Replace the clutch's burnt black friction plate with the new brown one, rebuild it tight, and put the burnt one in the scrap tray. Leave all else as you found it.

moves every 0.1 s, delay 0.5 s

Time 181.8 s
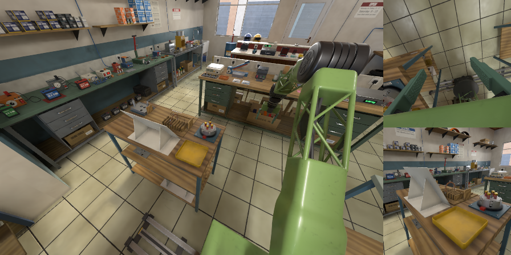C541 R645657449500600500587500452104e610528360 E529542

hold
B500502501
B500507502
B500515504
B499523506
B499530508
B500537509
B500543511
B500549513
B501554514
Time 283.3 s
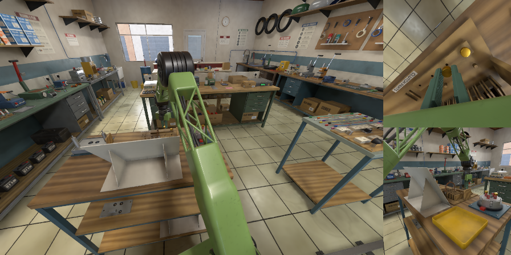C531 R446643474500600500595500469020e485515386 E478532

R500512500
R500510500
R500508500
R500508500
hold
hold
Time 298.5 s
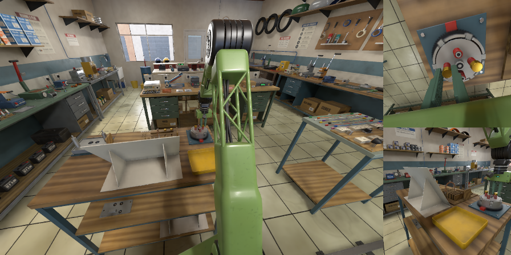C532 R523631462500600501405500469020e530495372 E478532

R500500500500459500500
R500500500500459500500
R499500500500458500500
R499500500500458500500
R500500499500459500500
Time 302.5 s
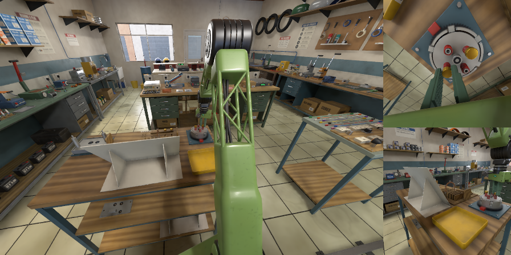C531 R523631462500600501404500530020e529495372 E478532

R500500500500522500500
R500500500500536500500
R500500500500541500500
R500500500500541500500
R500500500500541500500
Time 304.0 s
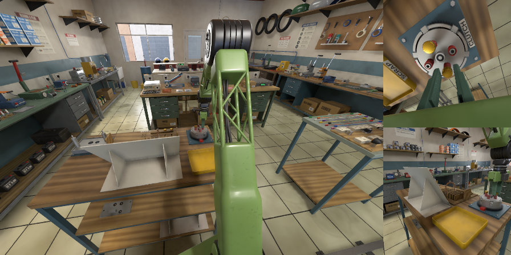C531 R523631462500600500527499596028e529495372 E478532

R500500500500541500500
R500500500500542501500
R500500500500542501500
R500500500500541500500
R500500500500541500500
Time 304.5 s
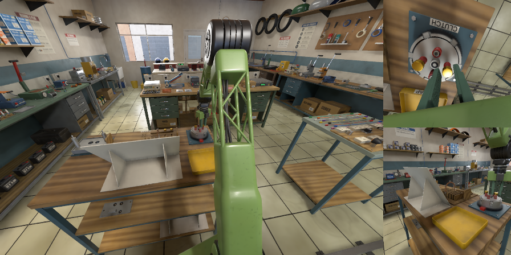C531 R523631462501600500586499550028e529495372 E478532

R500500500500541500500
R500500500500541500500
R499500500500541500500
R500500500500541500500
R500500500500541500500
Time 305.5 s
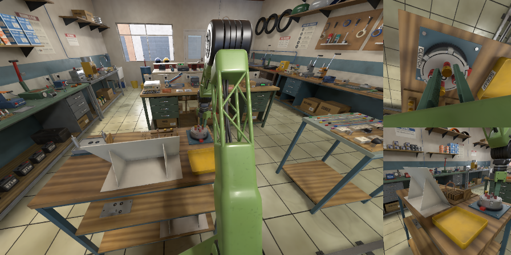C531 R523631462500600500551500414028e529495373 E478532

R500500500500541500500
R500500500500541500500
R500500500500541500500
R500500500500541500500
R500500500500541500500
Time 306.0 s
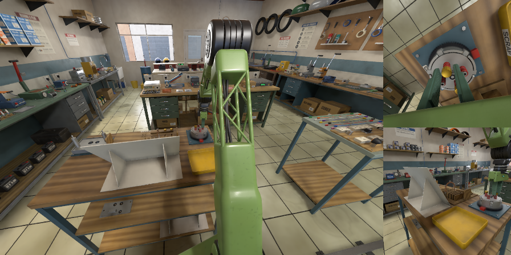C531 R523631462500600500477500403028e529495373 E478532

R500500500500541500500
R501500500500539501500
R501500500500526502500
hold
hold
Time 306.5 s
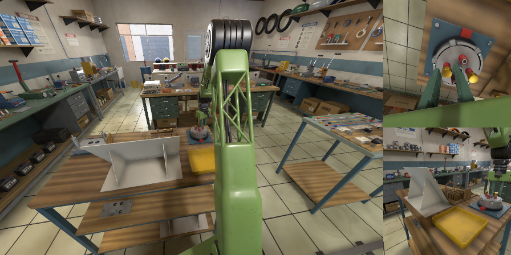C531 R523631462500600500415500447028e529495372 E478532

R500500500500500500500
hold
R500500500500500500472
hold
hold
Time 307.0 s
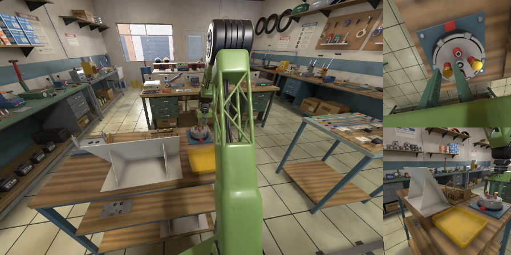C531 R523631462498600500401498483028e530495372 E478532

hold
R500500500500495499500
R499500500500479498500
R499500500500465499500
R500500500500460500500
R500500500500459500500
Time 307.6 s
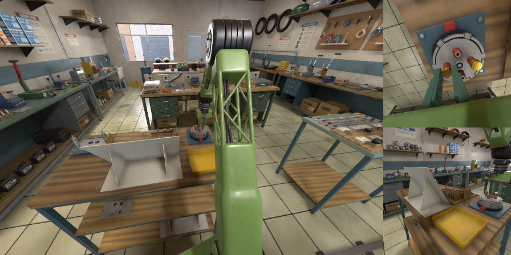C531 R523631462498600500401498483020e530495372 E478532

R500500500500459500500
R500500500500459500500
R500500500500459500500
R499500500500458500500
R499500500500458500500
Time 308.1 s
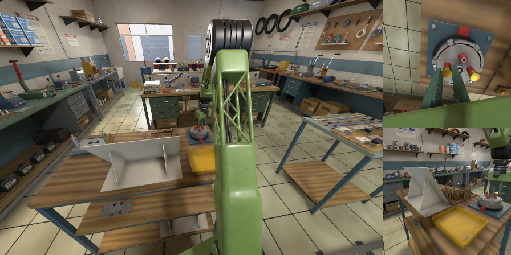C531 R523631462499600500428500431020e530495372 E478532

R500500500500459500500
R500500500500459500500
R500500500500459500500
R499500499500459500500
R499500499500459500500
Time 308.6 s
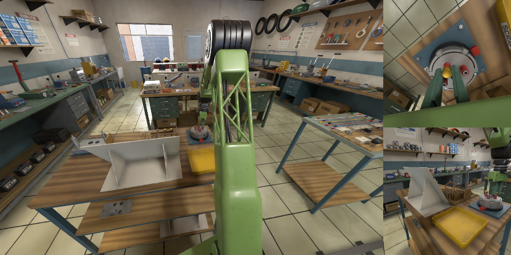C532 R523631462500600500498500400020e529495373 E478532

R500500499500459500500
R500500500500459501500
R500500500499459501500
R500500500499459500500
R500500499500459500500
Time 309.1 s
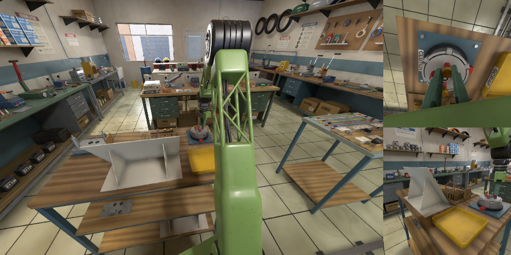C531 R523631462500600500568500427020e529495373 E478532

R500500499500459500500
R500500500500459500500
R500500500500458500500
R500500500500458500500
R500500500500459500500
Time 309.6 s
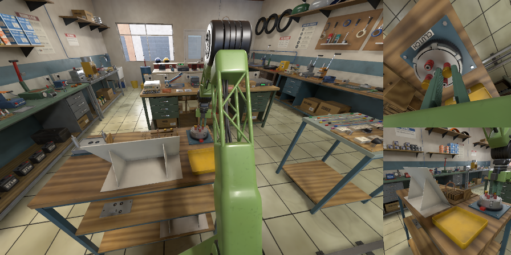C532 R523631462500600500600500495020e529495373 E478532

R500500500500459500500
R500500500500459500500
R501500500500459500500
R501500500500459500500
R500500500500459500500
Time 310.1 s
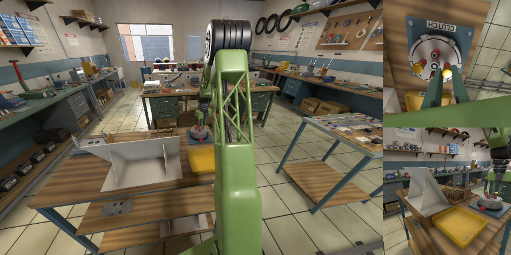C531 R523631462501600500574500567020e529495373 E478532

R500500500500459500500
R500500500500459500500
R501500500500459500500
R500500500500458499500
R500499500500458499500
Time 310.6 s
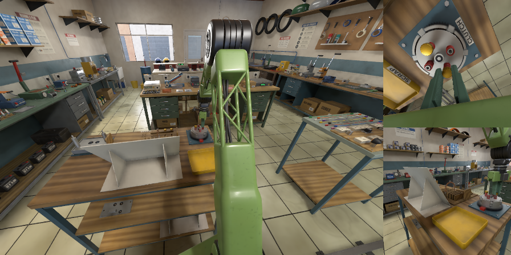C531 R523631462500600500506500600020e529495372 E478532

R500500500500459500500
R501500500500460500500
R500500500500461500500
R500500500500472500500
hold
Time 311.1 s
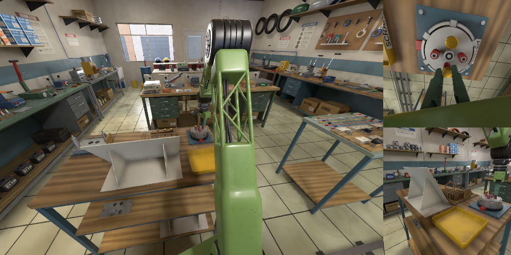C531 R523631462500600501434500575020e529495372 E478532

hold
R500500500500500500510
R500500500500500500508
hold
hold
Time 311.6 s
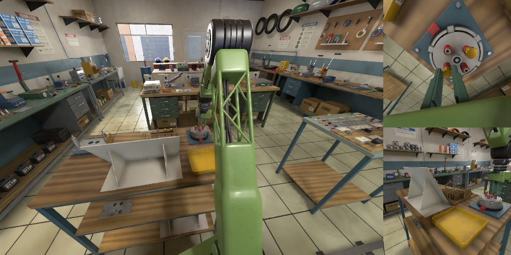C531 R523631462500600501404499529020e529495372 E478532

hold
R500500500500512500500
R500500500500529500500
R500500500500539500500
R500500500499541500500
R500500500499541500500
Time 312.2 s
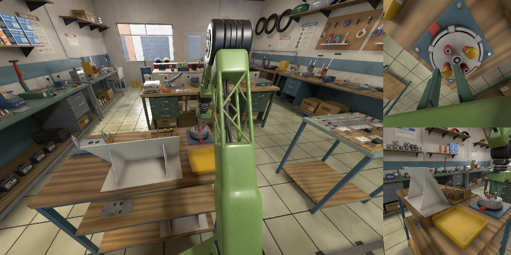C531 R523631462500600501404499530028e529495372 E478532

R500500500500541499500
R500500500500541499500
R500500500500541500500
R500500500500541500500
R500499500500541500500
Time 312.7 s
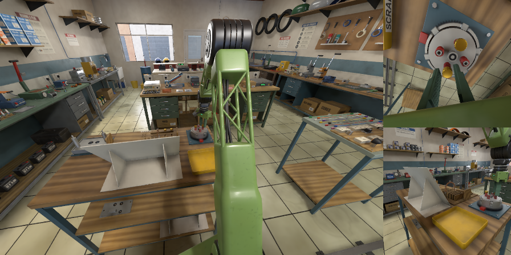C531 R523631462500600500437500578028e529495372 E478532

R500500501500541500500
R501500500500541500500
R500500500500541500500
R500500500500541500500
R500501500500542500500
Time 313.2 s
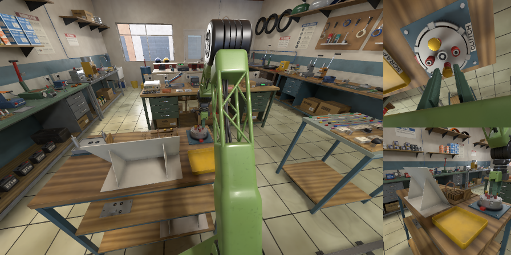C531 R523630462501600500510500600028e529495372 E478532

R500500500500542500500
R500500500500541500500
R500500500500541500500
R500500500500541500500
R499500500500541500500
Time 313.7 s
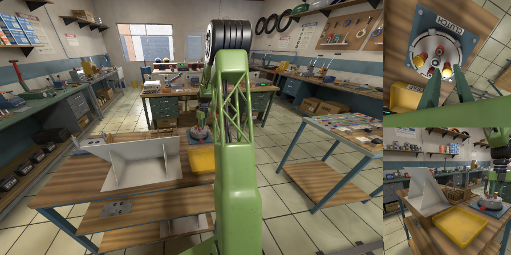C532 R523631462500600500577500564028e529495373 E478532

R500500500500541500500
R500500500500541500500
R500500500500541500500
R500500500500541500500
R500500500500541500500
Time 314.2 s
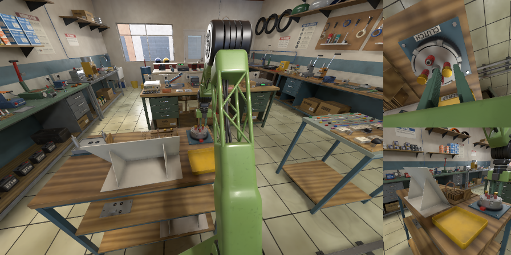C531 R523630462500600499600500492028e529495373 E478532

R500500500500541500500
R500500500500541500500
R500500500500541500500
R500500500500541500500
R500500500500541500500
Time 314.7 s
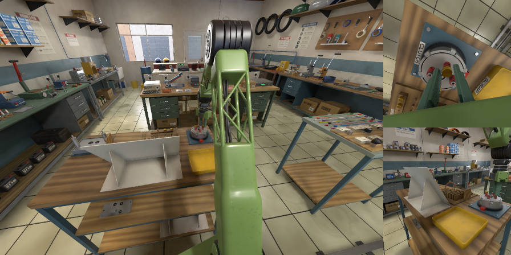C531 R523631462500600500565500424028e529495373 E478532

R500500500500541500500
R500500500500541500500
R500500500500541500500
R500500500500541500500
R500500500500541500500
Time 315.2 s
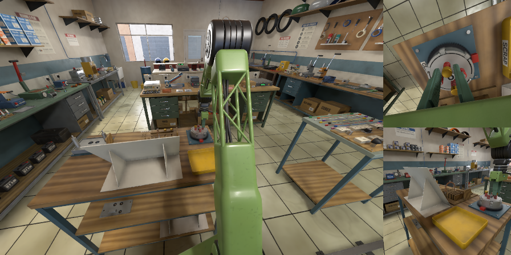C531 R523631462499600500494500400028e530495373 E478532

R500500500500541500500
R500500500500541500500
R501500500499535501500
R501500500500519502500
R501500500500506501500
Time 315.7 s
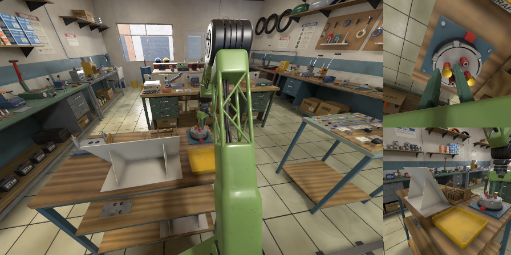C531 R523631462499600500425500433028e530495372 E478532

hold
hold
hold
R500500500500499500472
hold
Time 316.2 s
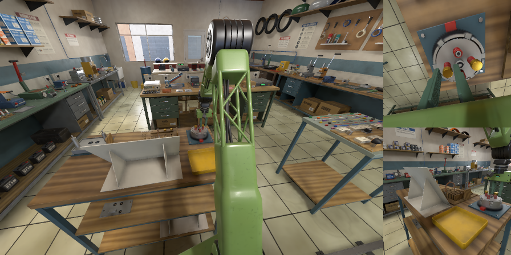C532 R523631462498600501401498483028e530495372 E478532

R500500500500500500500
hold
hold
R499499500500489498500
R499499500501473498500
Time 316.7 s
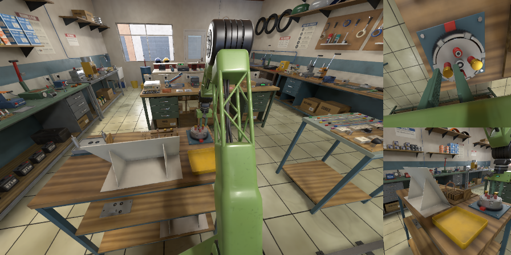C531 R523631462498600500402498483021e530495372 E478532

R499499500501462499500
R500500500500459500500
R500499500499459500500
R500499500500459500500
R500500500500459500500
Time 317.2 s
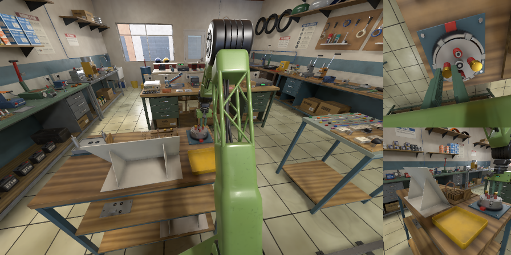C532 R523631462500600500404500471019e529495372 E478532

R500499500500459500500
R499500500500459500500
R499500500500458500500
R500500500500458500500
R500500499500459501500
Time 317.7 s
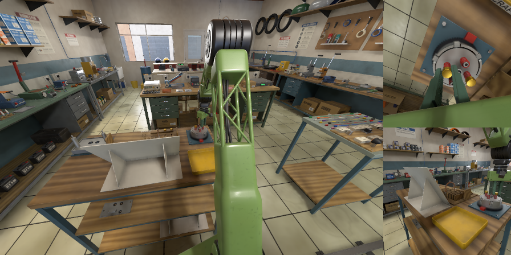C532 R523631462500600500451500413019e529495372 E478532

R500500499500459501500
R500499500499459500500
R500499500499459500500
R499499500500459500500
R500499499500459500500
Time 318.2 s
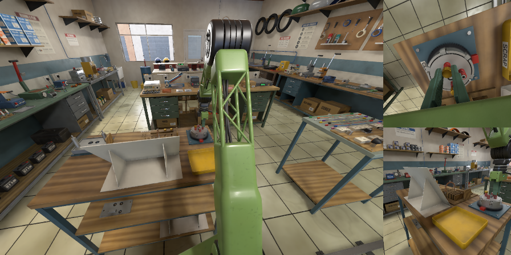C532 R523631462500600500527500404019e529495372 E478532

R500500500500459500500
R500500500500459500500
R500499500500459500500
R500499500500459500500
R500499500500458500500
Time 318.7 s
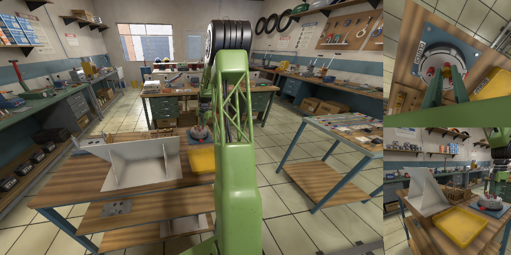C531 R523630462500600500586500450019e529495373 E478532

R500499500500458500500
R500499500500459500500
R500499500500459500500
R500499500500459500500
R501499500500459500500
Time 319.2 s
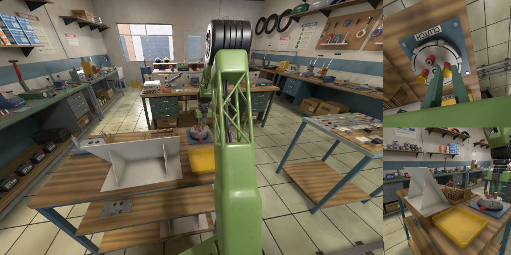C532 R523631462500600499597500525019e529495373 E478532

R501499500500459500500
R500499500500459500500
R500499500500459500500
R500499500500459500500
R500499500500459500500
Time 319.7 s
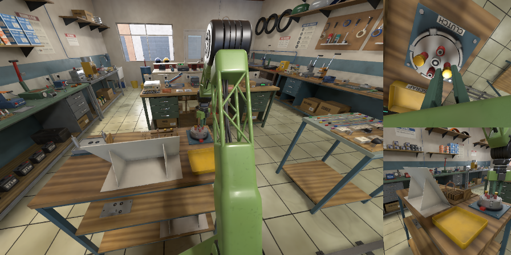C532 R523631462500600500552500586019e529495373 E478532

R500499500500458500500
R500499500500458500500
R500499500500459500500
R500499500500459500500
R500499500500459501500
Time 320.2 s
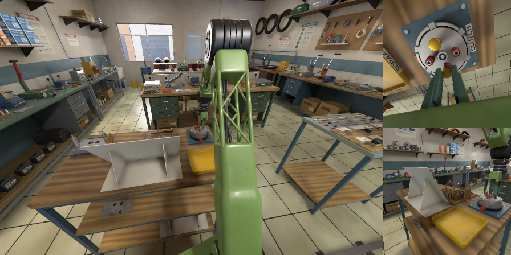C531 R523630462501600500477500597019e529495372 E478532

R500499500500464501500
R500499500500479500500
hold
hold
hold
